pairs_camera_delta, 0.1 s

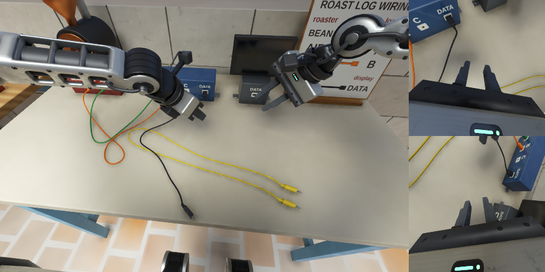R 159 -94 450, -46 34 82, -46 -88 11, 27. L -22 -67 482, 41 22 88, 69 56 -46, 32. Base. Head 5 50. Camera 415, 0 -64 -77

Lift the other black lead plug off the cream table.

R: position x=-9 y=+5 z=-4 rotation rx=-5.1 ry=+5.7 rz=+6.4 | L: position x=-3 y=+18 z=-15 rotation rx=-2.3 ry=+3.3 rz=+8.7 | base forward=+0 left=+0 turn_left=+0.0
